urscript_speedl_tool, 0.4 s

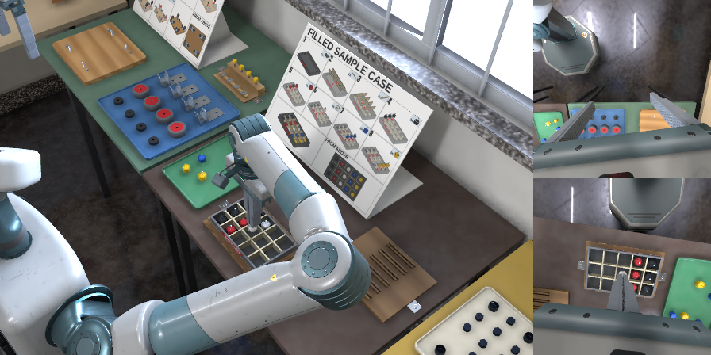R -35 1028 814, 0 100 0, -59 0 80, 2. L -606 817 1199, 0 100 0, -70 0 71, 128. Base. Camera 1093, 0 74 68, 100 1 0

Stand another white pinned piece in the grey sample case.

speedl(in_tool([-0.001, 0.001, 0.049, 0.00, 0.00, 0.00]), a=5) # right
rq_move(255) # right
speedl(in_tool([0.000, 0.000, 0.000, 0.00, 0.00, 0.00]), a=5) # left
rq_move(0) # left
set_base([0.000, 0.000, 0.000])
